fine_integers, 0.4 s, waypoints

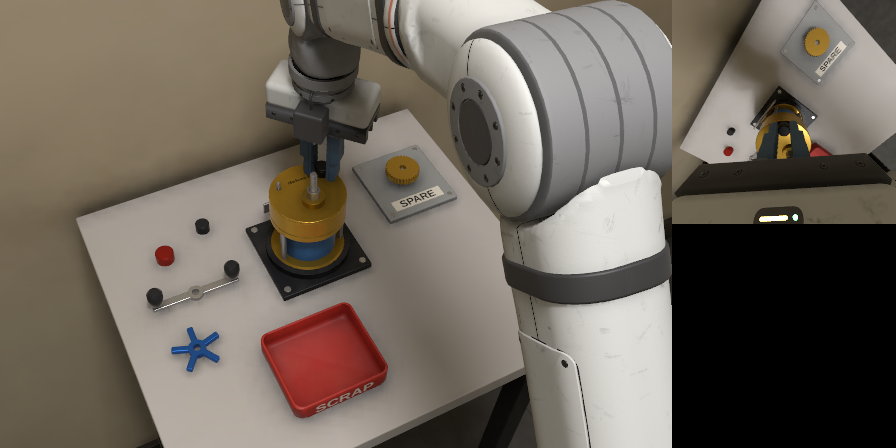R 648 -56 117, 0 0 -100, -72 -69 0, 16. Camera 92 220 763, 56 -30 -77, -44 -90 3
64832,-5567,11740,28872,-12313,31,1577

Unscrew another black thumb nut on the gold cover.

64944,-5667,11813,31343,1810,37,0
